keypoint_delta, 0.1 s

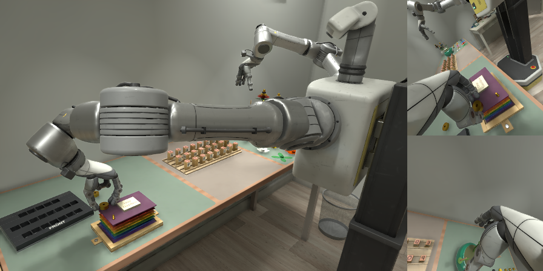R 210 251 1353, 0 100 0, -31 0 95, 104, tips 9 -10 133, 25 112 135, 7 113 135, -11 113 131. L -259 474 658, -1 100 0, -72 0 -69, 30, tips 15 -28 134, 25 -74 135, 7 -73 135, -11 -44 71. Base. Camera 569, 2 36 93, 100 -5 0

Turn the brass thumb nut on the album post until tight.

R500500500 L501499498515501485480500518t500500499i500500500r500500500 B500500500
